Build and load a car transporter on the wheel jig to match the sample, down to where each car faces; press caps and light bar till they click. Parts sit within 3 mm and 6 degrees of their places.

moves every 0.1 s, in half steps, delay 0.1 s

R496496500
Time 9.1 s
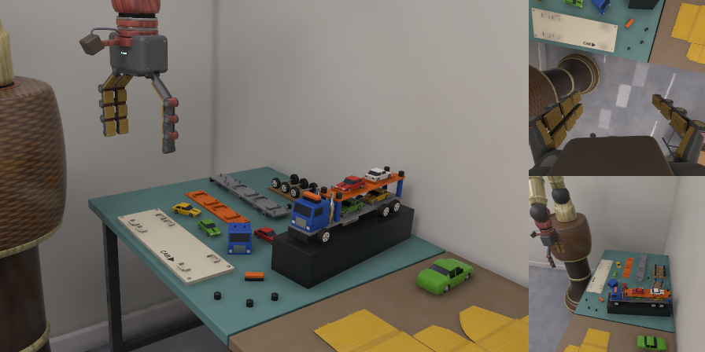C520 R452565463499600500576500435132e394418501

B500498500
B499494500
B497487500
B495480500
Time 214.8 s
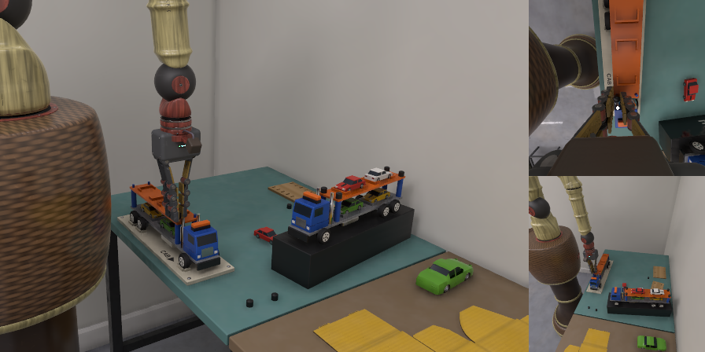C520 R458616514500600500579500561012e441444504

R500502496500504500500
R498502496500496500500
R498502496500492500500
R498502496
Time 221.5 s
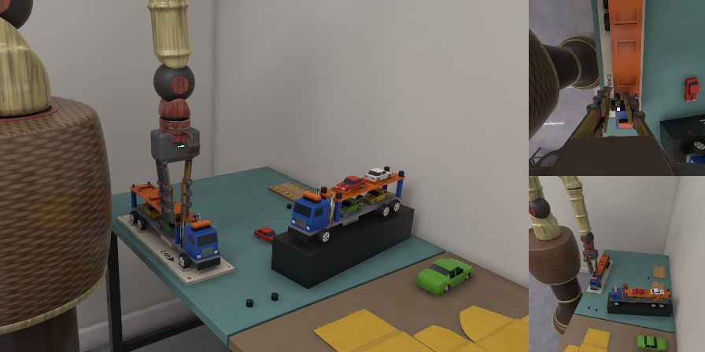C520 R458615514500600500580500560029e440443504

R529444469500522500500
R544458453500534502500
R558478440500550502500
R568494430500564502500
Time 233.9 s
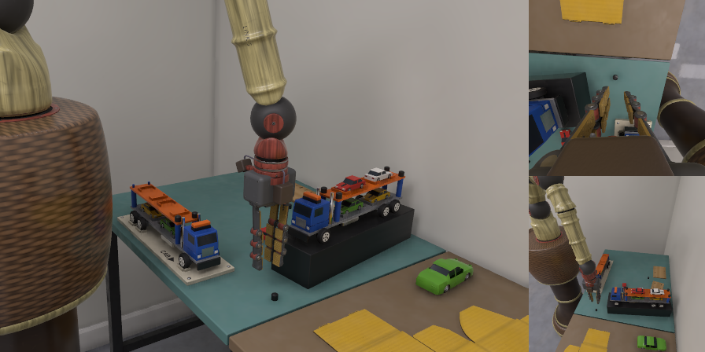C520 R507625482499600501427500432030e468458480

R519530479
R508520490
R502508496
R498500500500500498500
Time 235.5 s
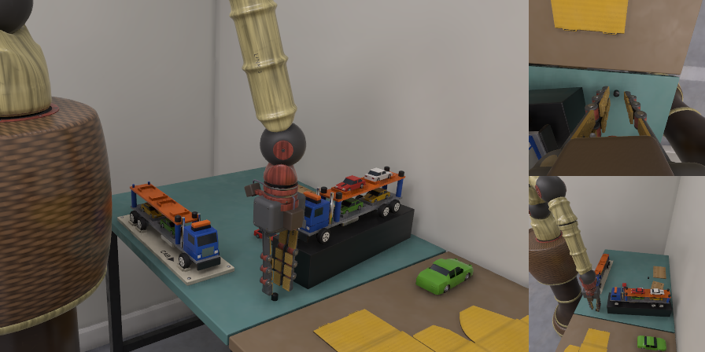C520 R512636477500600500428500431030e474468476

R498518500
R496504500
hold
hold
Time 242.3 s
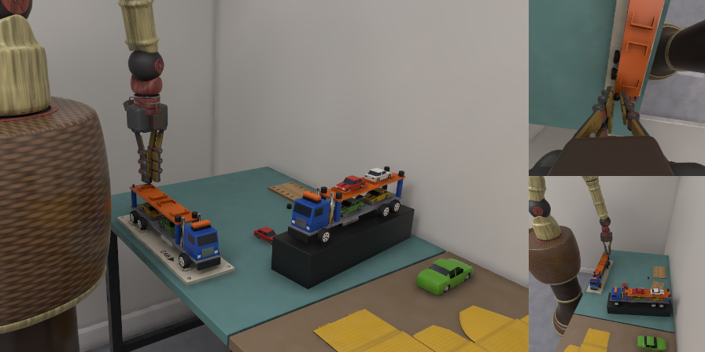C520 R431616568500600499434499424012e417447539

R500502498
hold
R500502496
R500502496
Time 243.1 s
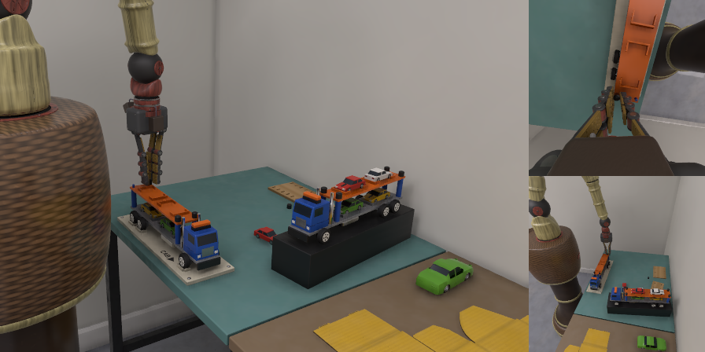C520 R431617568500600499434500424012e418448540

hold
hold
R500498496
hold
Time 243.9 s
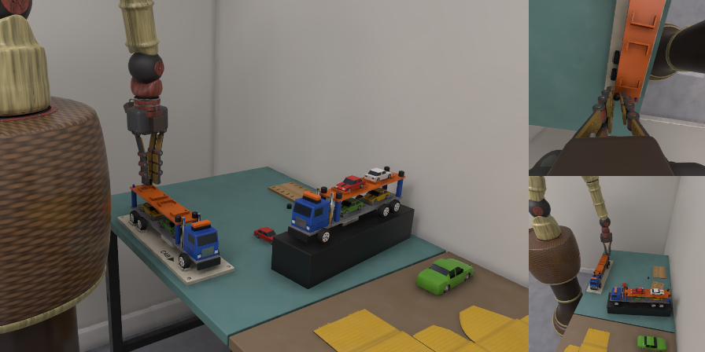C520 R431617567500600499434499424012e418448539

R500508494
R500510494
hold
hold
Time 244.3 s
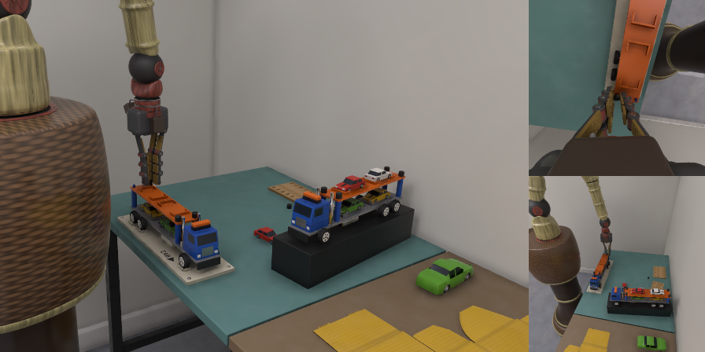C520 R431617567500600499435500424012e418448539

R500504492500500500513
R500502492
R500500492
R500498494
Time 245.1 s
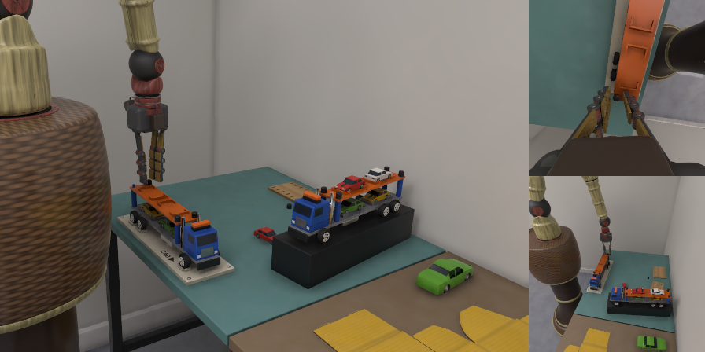C520 R431615567500600499435499424025e418446538

R563482518
R585496525
R603506529498498500500
R613512532500496500500
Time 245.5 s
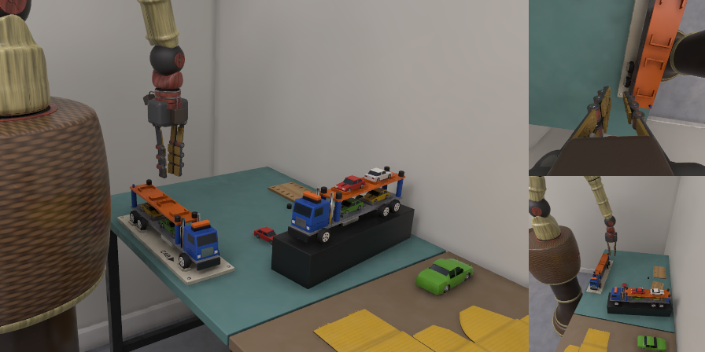C520 R443612570500600500435499424025e424446537

R617516534500494498500
R617518532500494498500
R617520534500494498500
R615522532502494498500
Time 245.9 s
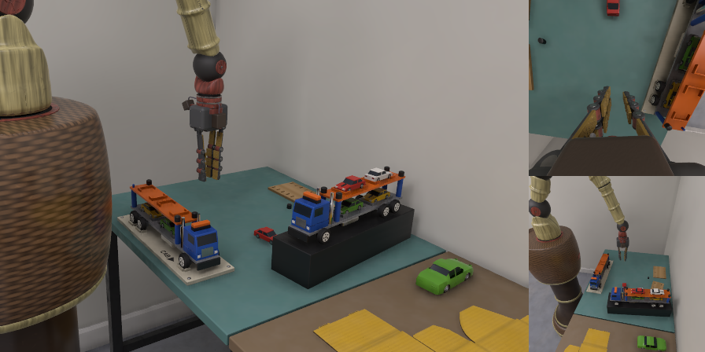C520 R470616578499600499438498422025e437454539

R617522534502494496500
R617520534500494496500
R617522534500494498500
R613524534
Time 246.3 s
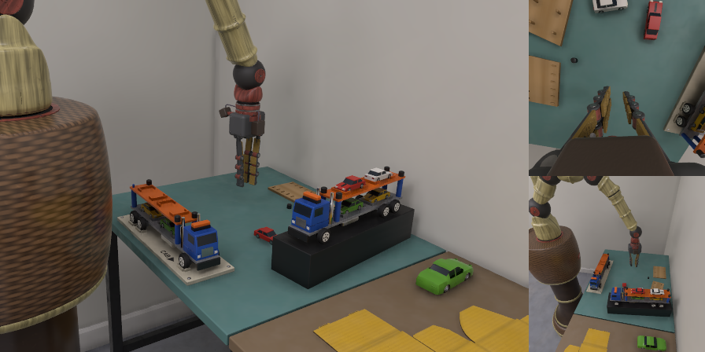C520 R494622586499600498441498419025e450465541

R605526531502496498500
R593526527
R573524520
R558522516
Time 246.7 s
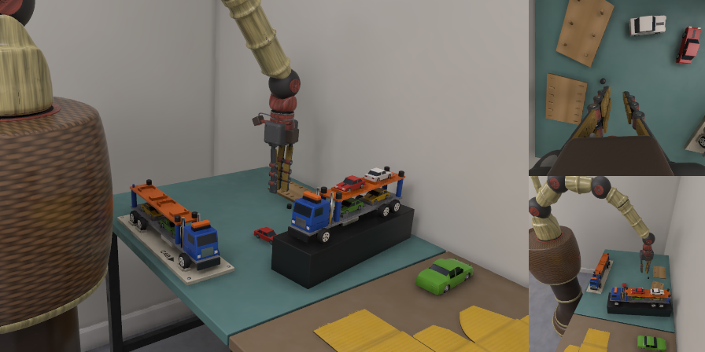C520 R514627591499600498443498418025e461480543

R536520511
R522518507
R508510502
R502500500500498498500
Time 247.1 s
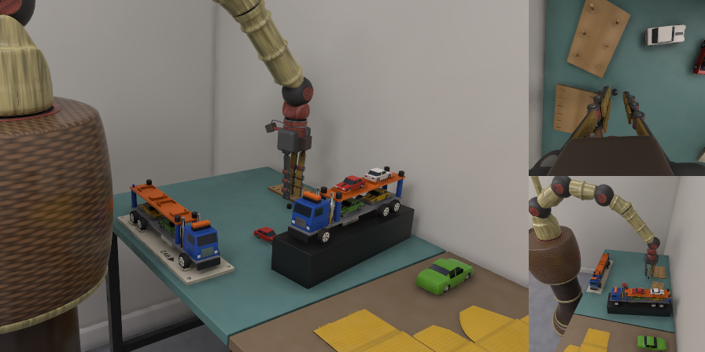C520 R523633594499600499443498418025e466490544

hold
hold
hold
hold
hold
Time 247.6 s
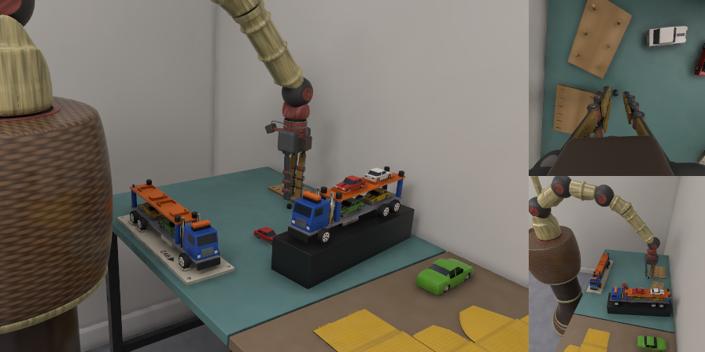C520 R523633594500600499444499417025e466490544

R496496500
hold
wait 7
R498510500502500498505
R498520502
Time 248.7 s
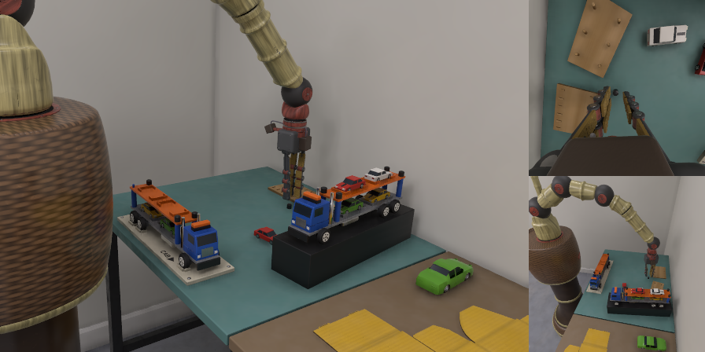C520 R523633594500600499444499417025e466490544

R498526502
R500518502
R498518498
R498514498
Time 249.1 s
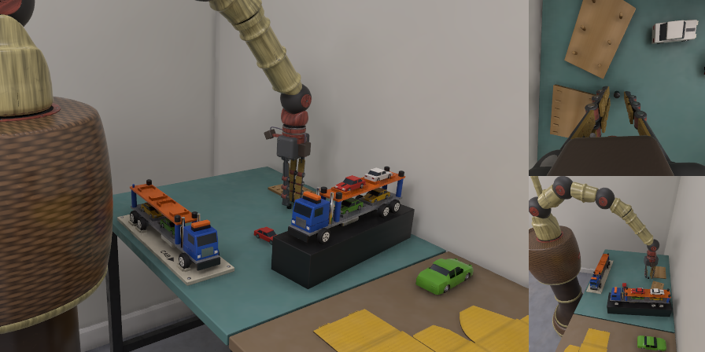C520 R523638595500600499444500417030e466494545

R498510496
hold
R498496498
hold
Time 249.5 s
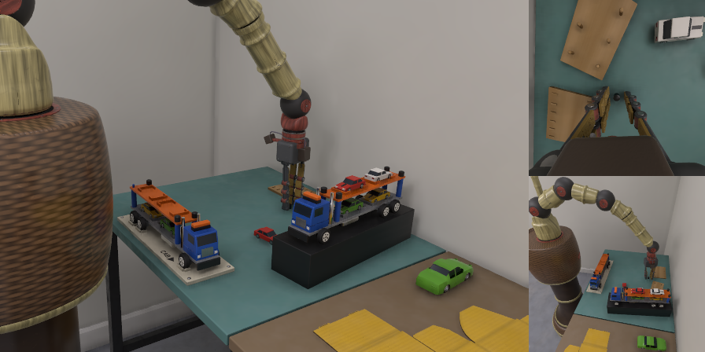C520 R523640595501600499444500417030e466496545

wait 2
R500496498500500500477
hold
R498496498
hold
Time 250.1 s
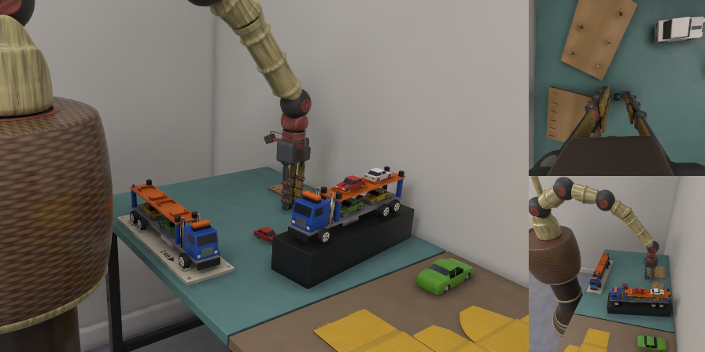C520 R523640595501600499444500417030e466496545

hold
hold
hold
hold
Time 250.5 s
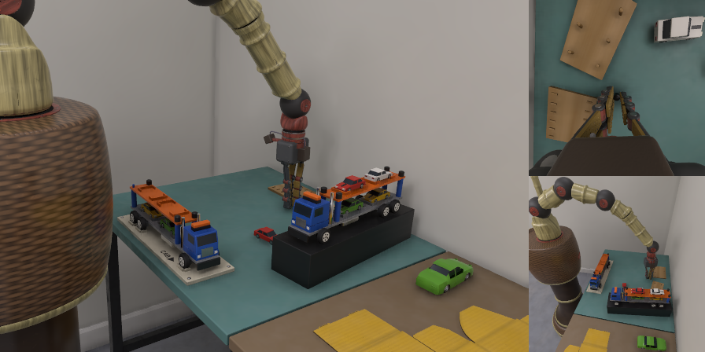C520 R523640595501600499444500417012e466496545

hold
hold
R496488498
R494476496
R480462491
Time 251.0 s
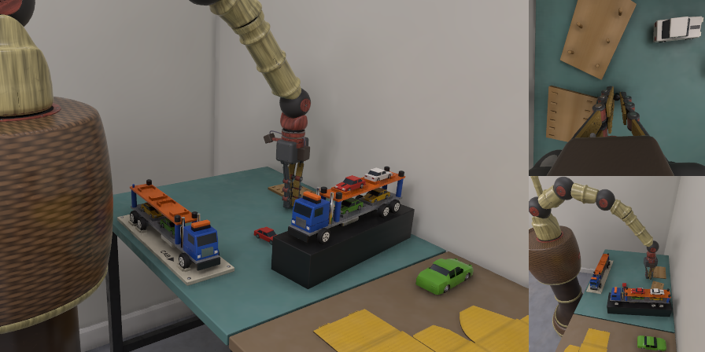C520 R523640595500600499444500417012e466496545

R456454485
R429450476
R403450467500498502500
R387452460
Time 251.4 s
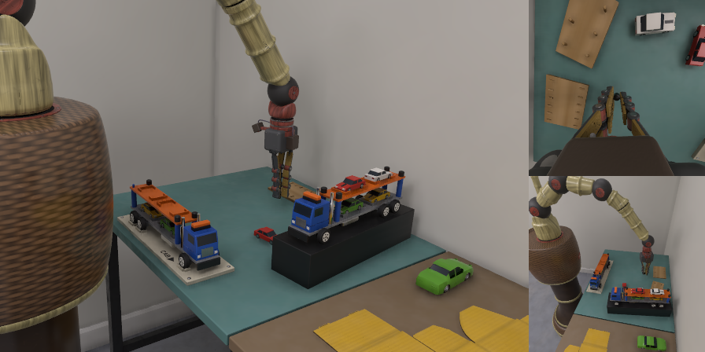C520 R512630591501600500444501417012e462483544

R381454458498496502500
R379458458498496502500
R377460458498496502500
R377462458498496504500
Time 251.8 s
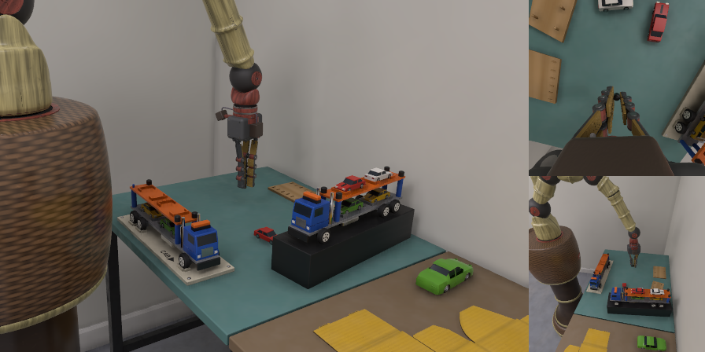C520 R488622583502600500446501416012e450465541

R377462458500496504500
R377462456500496504500
R377460456500496502500
R377462456498496502500
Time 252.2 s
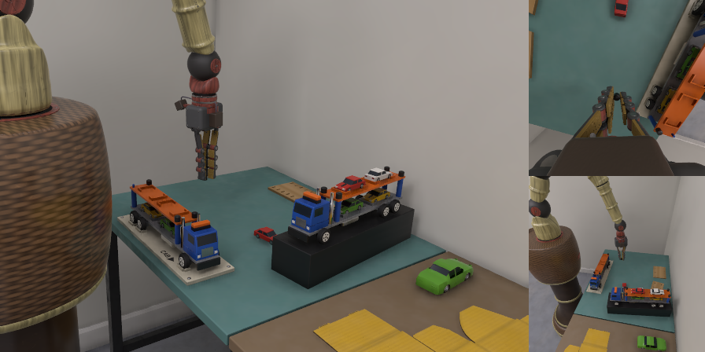C520 R462614575501600500448501414012e436452538

R375466456498496502500
R381474458
R389482460500498504500
R405496465500498504500
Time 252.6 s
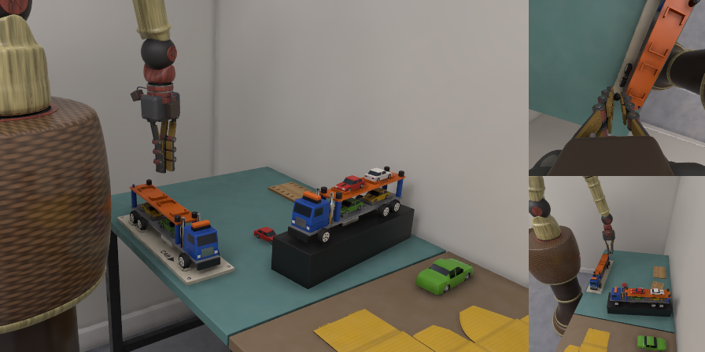C520 R437608567502600500450501413012e420441534

R425512472
R449522480
R472528489
R488522496
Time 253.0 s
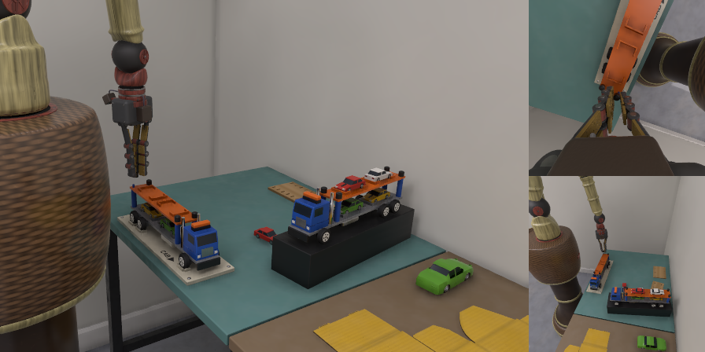C520 R424610562501600500451500413012e412440535

hold
hold
hold
hold
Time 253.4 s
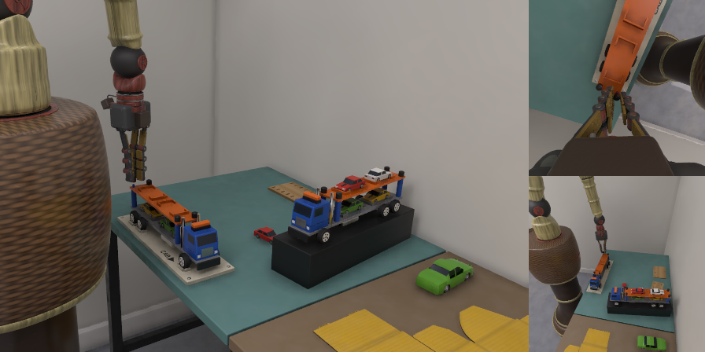C520 R422613562500600500451500413012e412443536

hold
hold
R502498498
R502498496
hold
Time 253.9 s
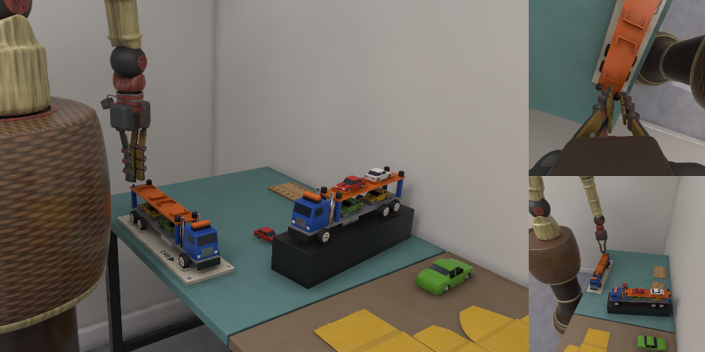C520 R422613562500600500451500413012e412443536

hold
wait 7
R500498496
R500502496
R500506496
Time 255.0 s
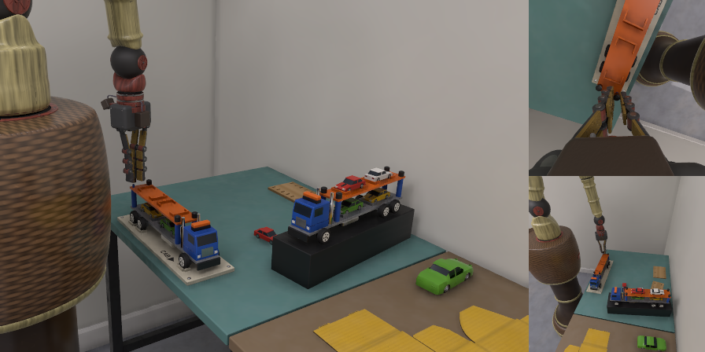C520 R423613561500600500451500413012e413443536

R500506496
R500504496
R500502498
R500502498
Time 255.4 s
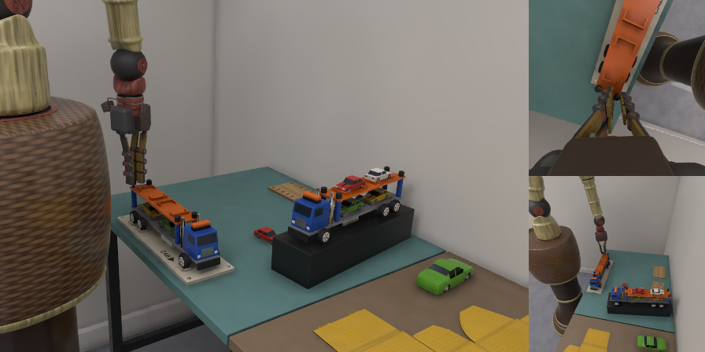C520 R422615561500600500451500413012e413444537

R500502498
R500502496
R500502498
R500502498
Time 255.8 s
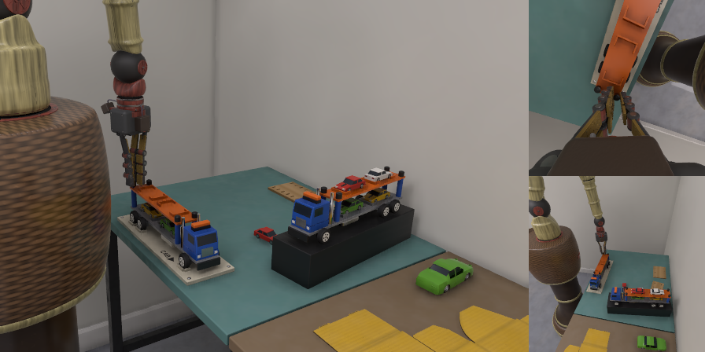C520 R422616561500600500451500413012e413445538

R500502498
R498504498
hold
R500496498
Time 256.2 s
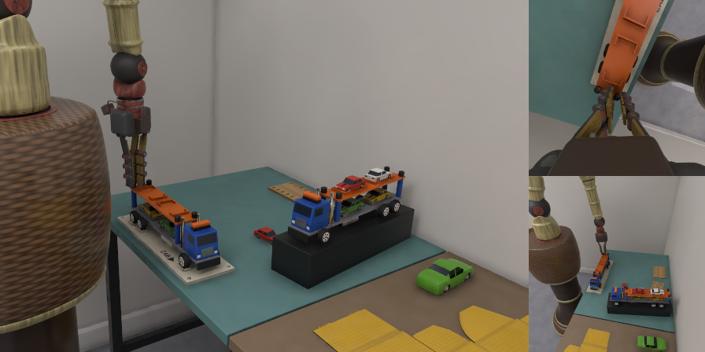C520 R422617561500600500451500413012e413446538

R502496496
hold
hold
hold
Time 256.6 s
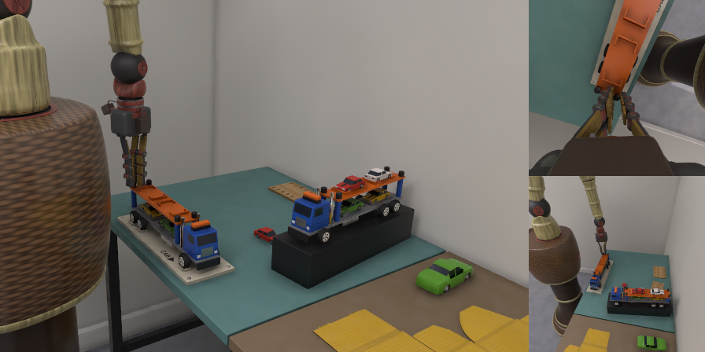C520 R423617561500600500451500413012e413446538

R500500496
R500502492
R502504490
R502508492
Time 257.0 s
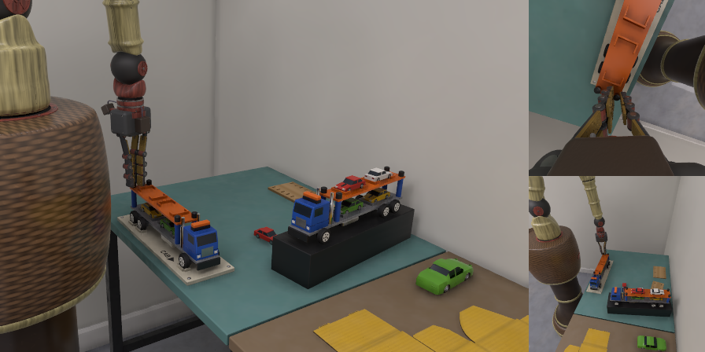C520 R423617561500600500451500413012e414446538

R500510494
R500512494
R500512494
hold
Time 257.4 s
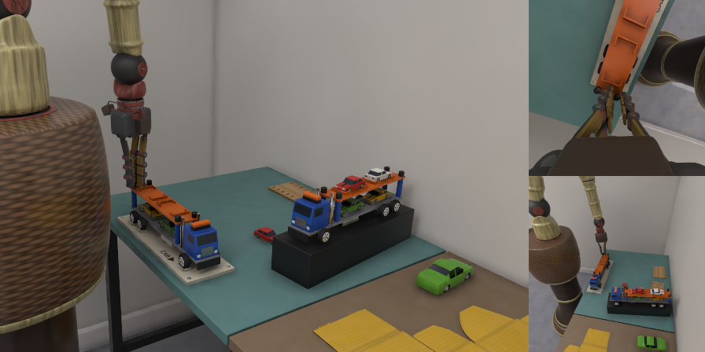C520 R423617561500600500451500413012e414446538

hold
hold
R500506492500500500521
R500500492
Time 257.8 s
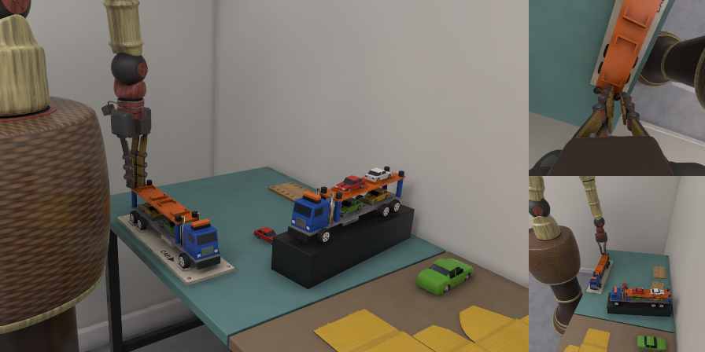C520 R423617561500600500451500413012e414446538

hold
R500498494
R500484496
R504468496
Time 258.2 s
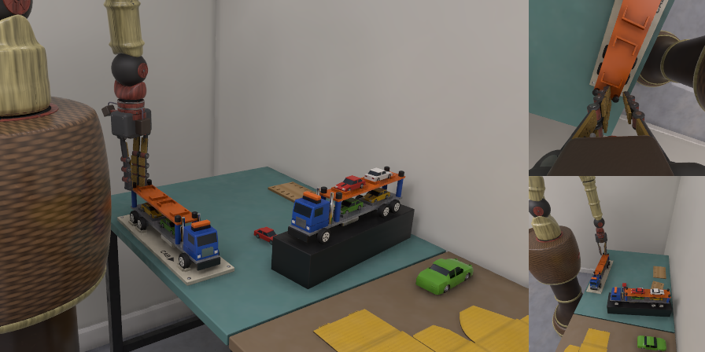C520 R423618560500600500451500413025e414446538

R520458493
R542458489500502500500
R573470484498504500500
R597486479498506500500
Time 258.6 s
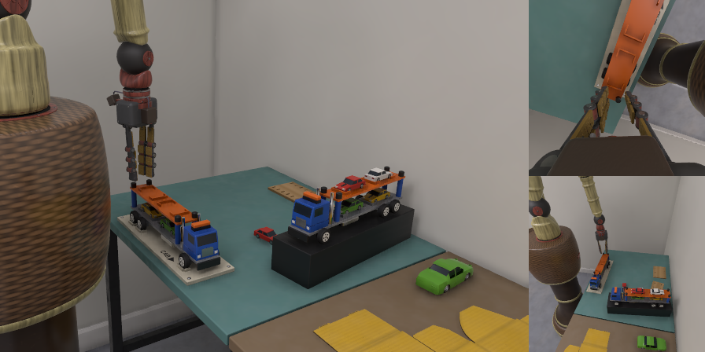C520 R429610559500600500450500413033e415440533

R615502476498508500500
R623514472498510500500
R625520472500512498500
R625524472500514496500
